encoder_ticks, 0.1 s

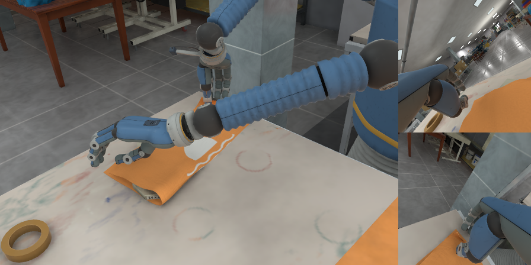R joints 117 -7 28 58 136 90 -30, 758 -162 34, 5 6 -100, -41 -91 -8, 47, tips 27 42 198, 37 115 200, 7 114 199, -22 116 194. L joints 99 11 40 40 24 -4 -79, 1096 158 52, 51 -9 -86, -76 42 -49, 26, tips 35 -91 185, 37 -148 200, 7 -138 199, -22 -139 194. Torso joints 121. Camera 1019 1027 737, -14 -81 -58, -98 21 -6
3378,1974,2365,2706,3600,3070,1710,47,27,42,198,37,115,200,7,114,199,-22,116,194,3177,2172,2501,2508,2321,2003,1144,26,35,-91,185,37,-148,200,7,-138,199,-22,-139,194,121

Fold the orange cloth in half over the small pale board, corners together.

3388,1987,2364,2729,3596,3059,1712,70,26,27,198,37,123,200,7,123,200,-22,124,194,3245,2187,2462,2580,2328,2013,1176,26,35,-91,185,37,-148,200,7,-138,199,-22,-138,194,121
